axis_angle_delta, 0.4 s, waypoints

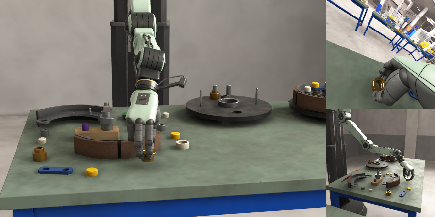R 823 95 869, 1 0 -100, 99 -17 1, 39, tips 20 26 149, 31 85 150, 8 85 150, -14 49 71. Base. Camera 2167 188 1349, -97 -4 -26, -4 100 0

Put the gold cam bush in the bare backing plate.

position: -6.7 4.4 0.9; rotation: 0.01 0.94 0.34 0.2; gripper: 2.5; thumb: 0.2 2.0 -0.5; index: -0.2 -1.2 -0.3; middle: 0.0 -1.0 -0.3; ring: 0.0 0.1 -0.3
base: 0.0 0.0 0.0
